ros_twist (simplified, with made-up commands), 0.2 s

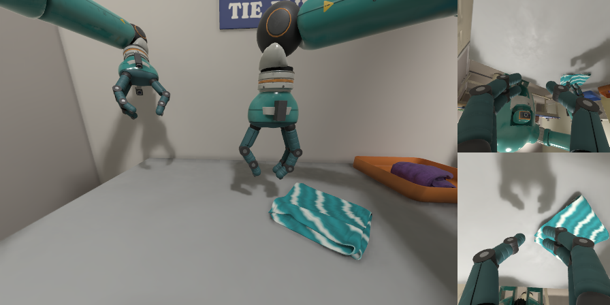R 491 -41 84, 1 0 -100, 13 -99 0, 28, tips 0 -23 145, 12 22 147, -12 22 147. L 557 248 198, -48 -35 -80, 61 -79 -2, 40, tips 0 29 145, 12 -28 147, -12 -29 147. Base. Head 6 17. Camera 195 9 208, 95 10 -29, 10 -99 0

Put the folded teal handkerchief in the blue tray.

right_twist: {linear: {x: -0.016, y: -0.144, z: 0.005}, angular: {x: 0.01, y: 0.00, z: 0.92}}
right_gripper: {position: 0.028}
right_thumb: {thumb_x: 0.000, thumb_y: 0.000, thumb_z: 0.000}
right_index: {index_x: 0.000, index_y: 0.000, index_z: 0.000}
right_middle: {middle_x: 0.000, middle_y: 0.000, middle_z: 0.000}
left_twist: {linear: {x: -0.001, y: 0.001, z: 0.004}, angular: {x: 0.00, y: 0.00, z: 0.00}}
left_gripper: {position: 0.040}
left_thumb: {thumb_x: 0.000, thumb_y: 0.000, thumb_z: 0.000}
left_index: {index_x: 0.000, index_y: 0.000, index_z: 0.000}
left_middle: {middle_x: 0.000, middle_y: 0.000, middle_z: 0.000}
cmd_vel: {linear: {x: 0.000, y: 0.000}, angular: {z: 0.00}}
head: {pan: 0.00, tilt: 0.00}
